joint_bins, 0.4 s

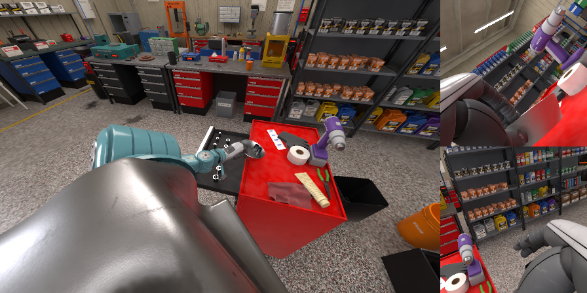R joints 63 45 -43 117 -115 64 -99, 486 -89 410, 5 77 -64, 100 -4 3, 96, tips 15 -12 123, 21 106 124, 4 106 125. L joints -33 41 8 112 -48 -15 85, 397 432 100, 64 13 -75, -76 -2 -65, 0, tips 15 -42 122, 21 -54 125, 4 -57 126. Torso joints 546. Camera 58 71 622, 36 62 -70, 86 -50 0

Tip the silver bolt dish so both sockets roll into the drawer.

128 128 128 128 128 128 128 255 128 128 128 128 128 128 128 128 128 52 190 176 130 147 138 141 0 128 128 128 128 128 128 128 128 128 128
